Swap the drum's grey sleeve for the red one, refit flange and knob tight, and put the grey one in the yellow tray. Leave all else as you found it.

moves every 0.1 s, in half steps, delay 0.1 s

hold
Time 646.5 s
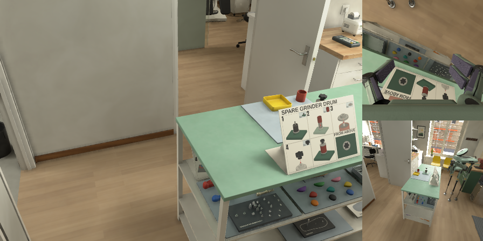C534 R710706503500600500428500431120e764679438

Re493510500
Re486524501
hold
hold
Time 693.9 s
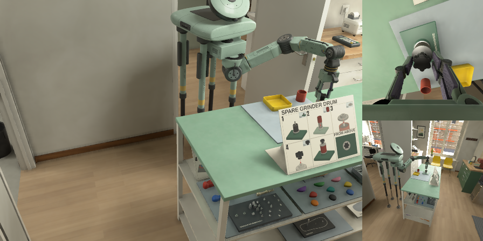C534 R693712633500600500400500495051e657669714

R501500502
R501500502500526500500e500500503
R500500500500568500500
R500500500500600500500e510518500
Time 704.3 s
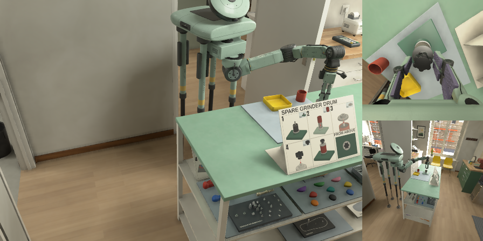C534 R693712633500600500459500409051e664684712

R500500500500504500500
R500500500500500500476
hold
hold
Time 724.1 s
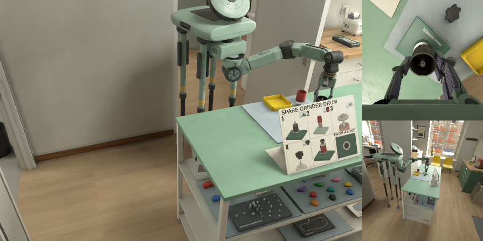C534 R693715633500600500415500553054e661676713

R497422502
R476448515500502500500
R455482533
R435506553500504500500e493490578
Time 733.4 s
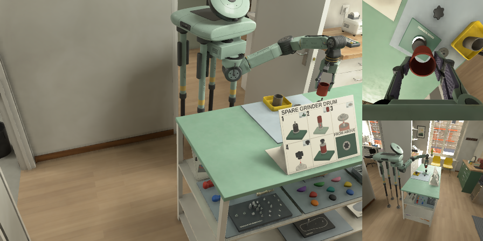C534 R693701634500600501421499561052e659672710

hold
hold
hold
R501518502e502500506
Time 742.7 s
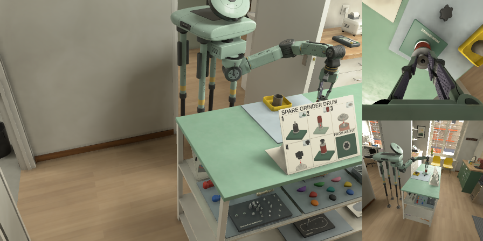C534 R693712632500600500421500561025e661676713

R500524500
R501528502
R501522502
R500512500
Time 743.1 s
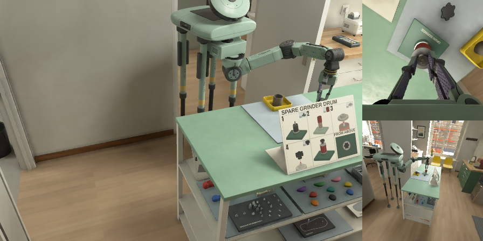C534 R693717633500600500421500561025e662679714

R500504500
hold
R500502500
R500504500500500500513
hold
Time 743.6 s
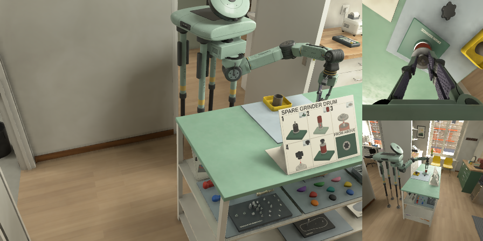C534 R693717632500600500421500561028e662679714

R500502500
hold
hold
hold
R500472500
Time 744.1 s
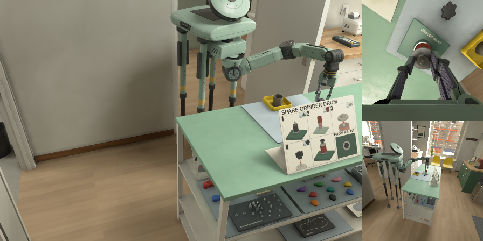C534 R693717632500600500421500561039e662679714

R494446499500500500523e488472487
R471446491500498500500e484468489
R444472482500496500500e488476497
R416500470500494500500e493486500
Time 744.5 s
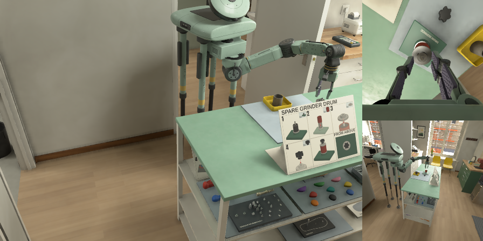C534 R688709631500600500420500560053e660674713

R401522467500494500500e497494500
R402544468500494500500e502504499
R411564471500494503500e506514495
R428586476500494503500e512524496
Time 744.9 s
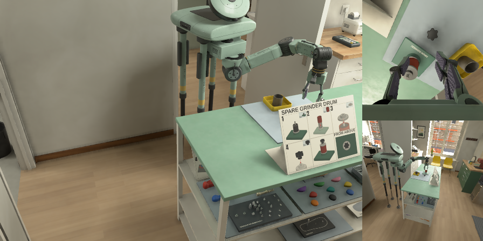C534 R668717624501600500417500556062e660674712

R448594484e515532497
R470586490498496501500e514532499
R486566495498494501500
R496538498
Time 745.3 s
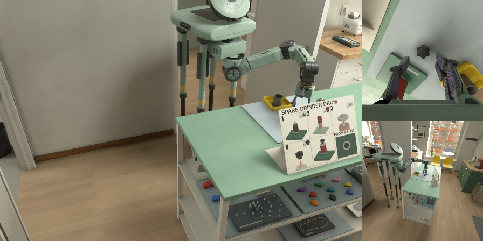C534 R661732622500600500416500554062e662680712

hold
hold
hold
R500512500
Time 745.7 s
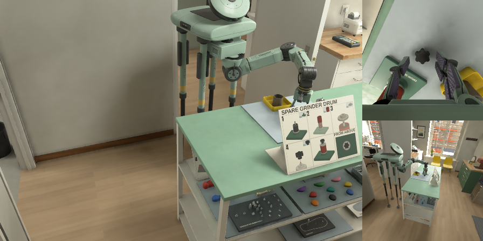C534 R660736621500600500415500553062e663681712

R500524500
R500536500
R500536500
R500530500
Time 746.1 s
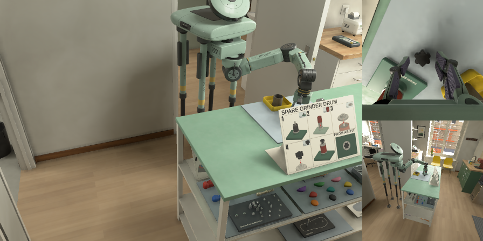C534 R660741622500600500415500553062e664684712

R500518500
R500510500
hold
hold
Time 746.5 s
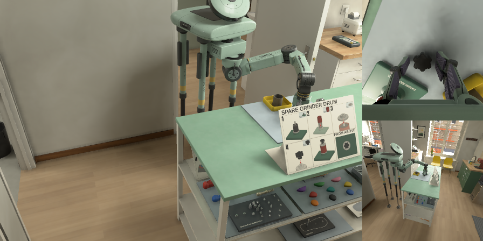C534 R660745621500600499415500553062e664685712

R500500500501500502466
hold
hold
hold
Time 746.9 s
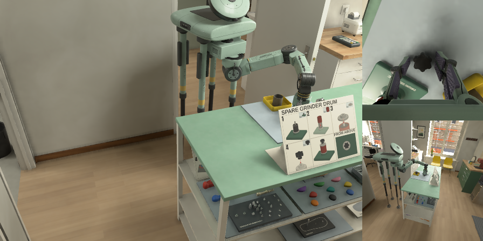C534 R660745621499600500415499553048e664685712

hold
hold
hold
hold
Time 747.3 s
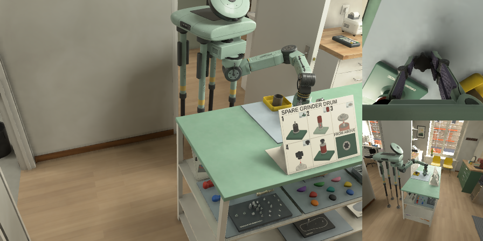C534 R660745621499600500415499553038e664685712

hold
hold
hold
hold
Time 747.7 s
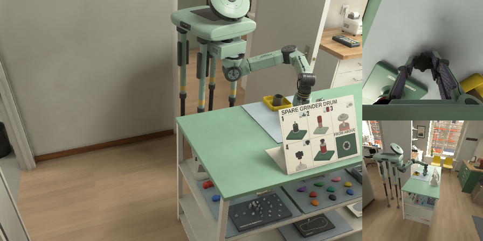C534 R660745621499600500415499553038e665685712

R500486500
R501468502500498500500e493478500
R507436502499494498500e487464502
R515410504499490498500e483456500
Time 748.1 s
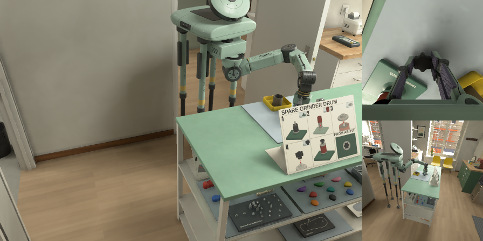C534 R661736622500600499414500550038e663681712

R530398510500488500500e482458503
R546402516501488502500e484462502
R563414521503488500500
R576422526502486499500
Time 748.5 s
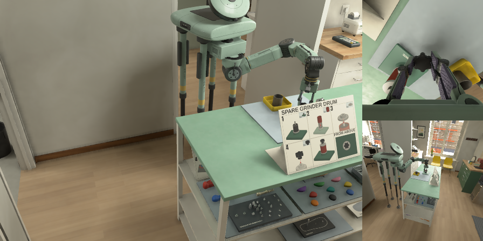C534 R670718625499600500410499544038e660674713

R589434529502486499500
R594448533499488498500e493488498
R586474529499488498500e497496500
R569496523500488497500e500502497
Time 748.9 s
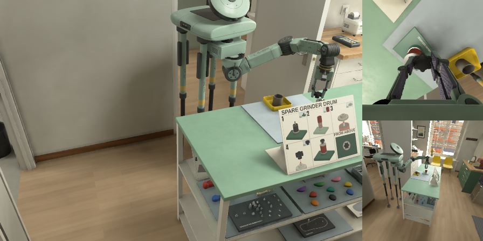C534 R688707631499600499406499535038e659672713

R542514513502492499500
R515520504
hold
hold
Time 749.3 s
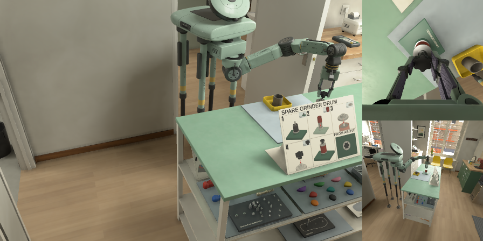C534 R693710633499600500405499532038e659673713

R500500500
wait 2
R500504500
R500506500
R500508500
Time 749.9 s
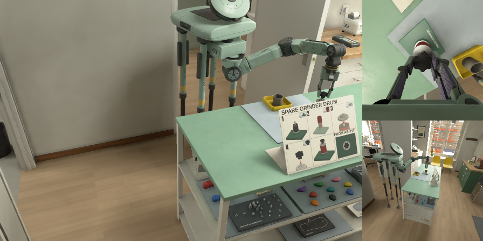C534 R693711633499600500405500532038e660674713

R500508500
R500510500
R500510500
hold
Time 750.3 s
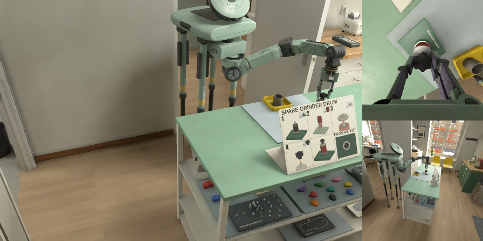C534 R693712633500600500405500532038e660674713

hold
R501506502500544500500
R501506502500590500500e508516501
R502506499500612500500
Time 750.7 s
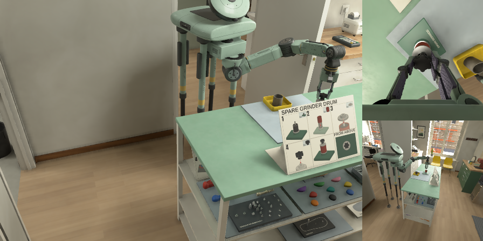C534 R693712633499600500413500549038e661676713

R502506499500614500500e507518500
R502506499500614500500
R502506499500614500500
R503506500498614501500e507520500
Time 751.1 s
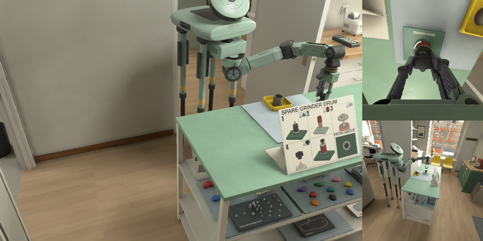C534 R693712633500600500484499599038e663680712

R503506500498616501500
R502506499500616500500e506516501
R502506499498614501500
R502506499498616501500e506516501
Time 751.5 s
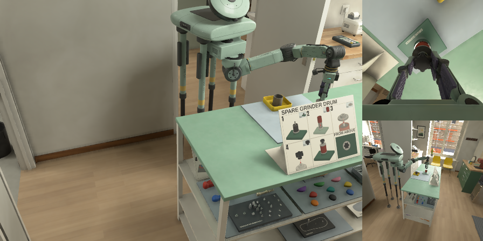C534 R693712633500600501553499585038e664683712

R502506499498614501500e500502503
R502506499498616501500e498494504
R502506499498614501500
R502506499498616501500e506512498
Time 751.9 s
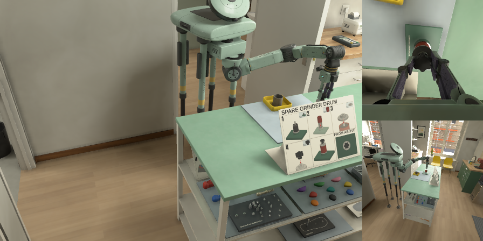C534 R693712633500600500598500521038e664683712

R502506499498614501500e501500502
R502506499500614503500e496492505
R502506499501614502500
R502506499501614502500e503512498
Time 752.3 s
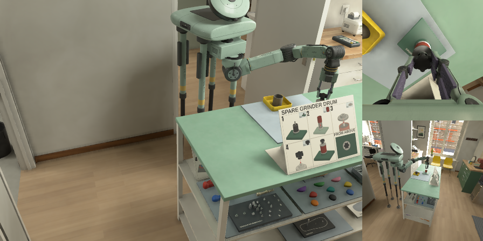C534 R693712633500600500583500444038e664683712

R500506500501614502500e503508498
R500506500501616502500e497494502
R500506500501614502500e498496501
R500506500501614502500
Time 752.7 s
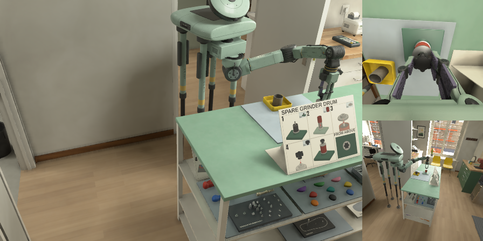C534 R693712633500600500507500400038e664683712

R500506500501616502500e505514496
R500506500500614500500e498494501
R500506500500606500500e497490502
R500506500501568502500
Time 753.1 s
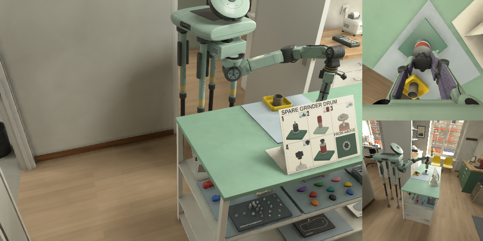C534 R693712633500600499440500420038e664683712

hold
R500506500500506500500
hold
hold
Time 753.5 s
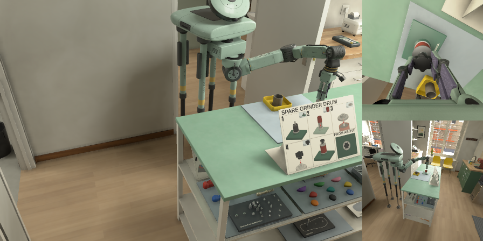C534 R693712633500600499425500433038e664683712

R500506500502502499513
hold
R500506500500500500500
hold
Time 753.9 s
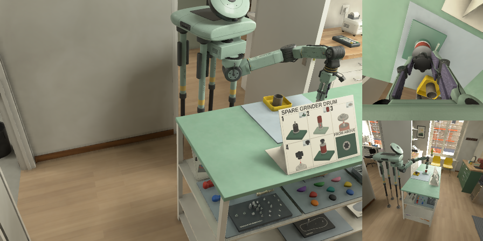C534 R693713633500600500425500434046e664683712

hold
hold
R502500499500494500500
R500500500501456502500e497490500
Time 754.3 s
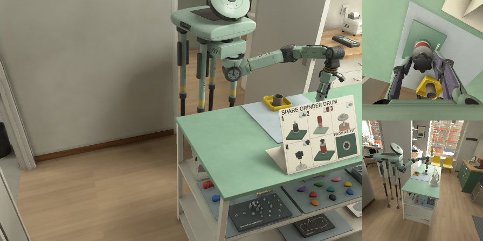C534 R693713633500600500428500430051e664683712

R500500500501414502500
R500498500500392500500e494482505
R500500500500388500500
R500498500500386500500e491480504
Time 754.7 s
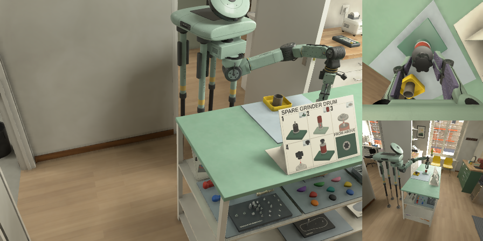C534 R693713633499600500495500400051e663680713

R500500500500386500500
R500498500502386499500e490478503
R500500500500388500500
R500498500500386500500e490478503
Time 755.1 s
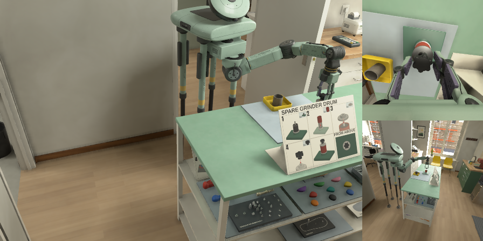C534 R693713632500600500569500428051e661676713

R501500502500388500500
R500498500500386500500
R500500500500388500500
R500500500500388500500
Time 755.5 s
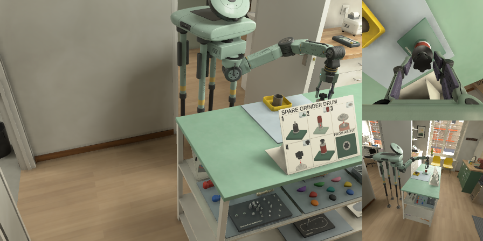C534 R693713633500600500600500500051e660673714

R500500500500386500500
R500500500500388500500e504506499
R500500500500388500500
R500500500500386500500
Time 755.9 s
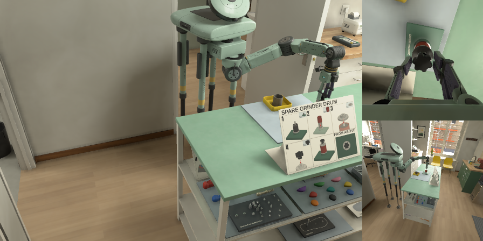C534 R693713633500600500576500564051e660673714

R500498500500386500500e500500500
R500498500500388500500
R500502500500386500500e503508500
R500500500500390500500
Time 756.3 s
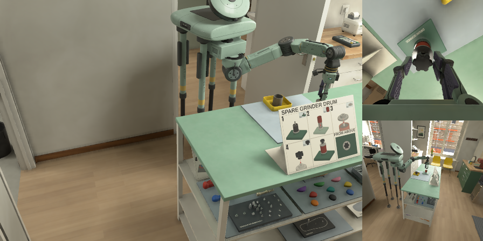C534 R693713633500600500496500600051e660673713

R500500500500388500500
R500498500500388500500e501502502
R500500500500386500500
R500500500500388500500
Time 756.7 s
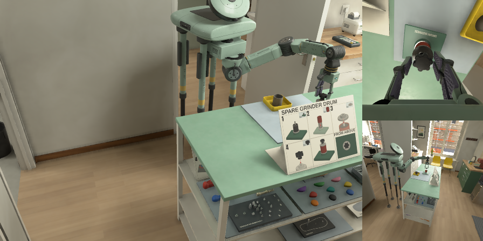C534 R693713633500600500425500566051e660673713

R500498500500394500500e500500500
R500500500500434500500
R501502502500474500500
R500500500
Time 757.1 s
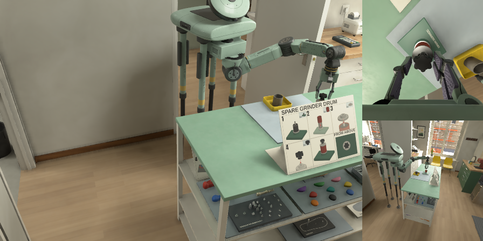C534 R693713633500600500405500532051e660673713

R500498500500500500476
hold
hold
hold
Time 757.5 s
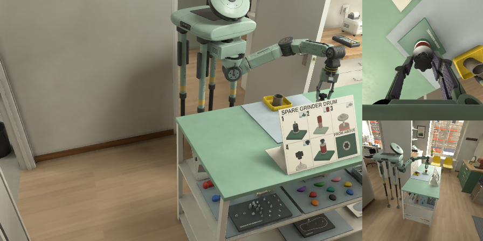C534 R693712633500600500405499532039e660673713

hold
hold
hold
hold
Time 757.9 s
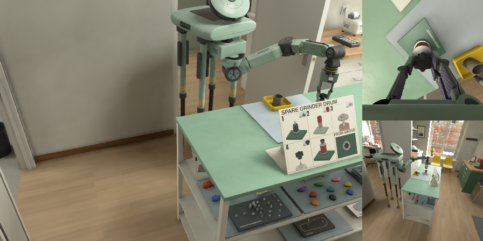C534 R693712633500600500405499532038e660673713

R502500499500508500500
R502500499500544500500
R502500499499586498500
R500500500500610500500e509520498
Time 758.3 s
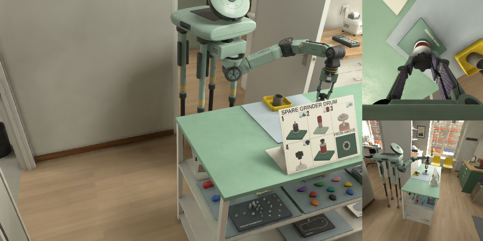C534 R693712633500600500425500567038e661676713

R502500499500614500500
R500500500498612501500e507518500
R500500500498614501500
R500500500498610501500e508516497
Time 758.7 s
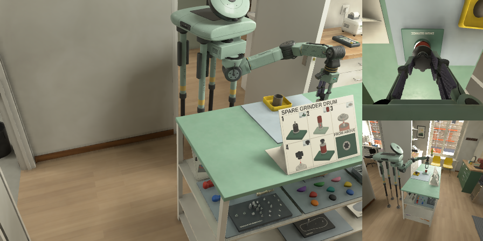C534 R693713633500600500496500600038e662679713

R500500500498614501500
R500500500498612501500e506516498
R500500500498614501500
R500500500498614501500e505514496
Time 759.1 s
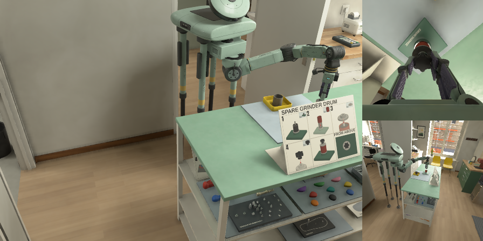C534 R693713633500600500561500579038e664683712

R500500500498614501500e503508498
R500500500498612501500e498492504
R500500500501612502500
R500500500501612502500e502504496
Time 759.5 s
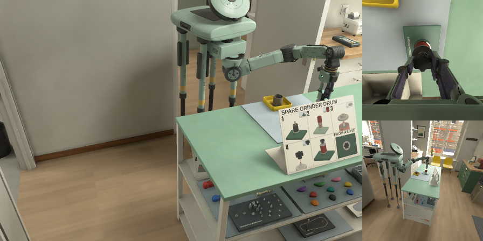C534 R693713633500600500600500501038e664683712

R500500500501612502500
R500500500501616502500e497492500
R500500500501616502500e494488502
R503500500501614502500
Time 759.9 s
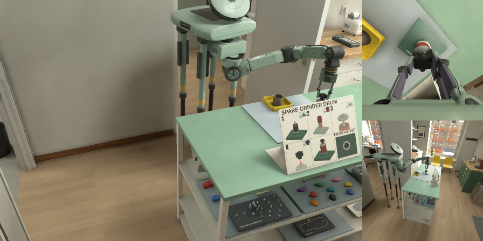C534 R693713633500600500576500435038e664683712

R503500500501610502500e502512496
R502500499500614500500e499494498
R500500500500614500500e497488500
R502500499500614500500
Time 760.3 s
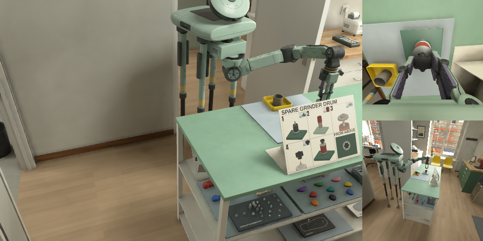C534 R693713633500600500496500400038e664683712

R502500499500614500500e504510495
R502500499500614500500
R502500499500606500500e502510496
R502500499500568500500
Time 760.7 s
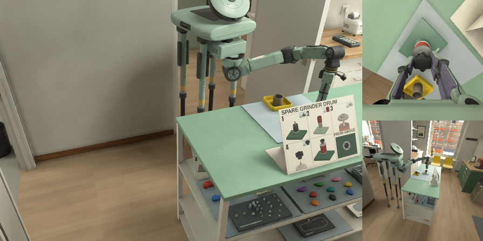C534 R693713633500600500433500425038e665686711

R502500499500526500500
R502500499500504500500
hold
R502500499500500500513
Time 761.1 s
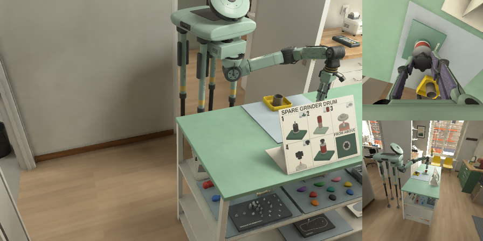C534 R693713633499600500425500434038e665686711

hold
hold
hold
hold
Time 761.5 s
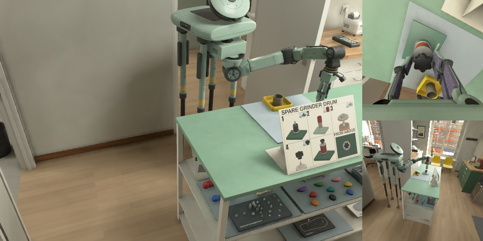C534 R693713632499600500425500434051e665686711

hold
R500500500500492500500
R500500500500454500500
R500500500500414500500e496488505
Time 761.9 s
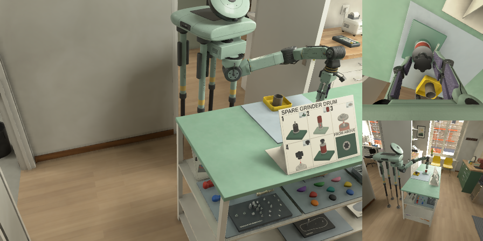C534 R693713632499600500440499420051e665686711

R500500500502392499500
R500500503502388499500e495482504
R500500500500386500500
R501500502500386500500e493484508
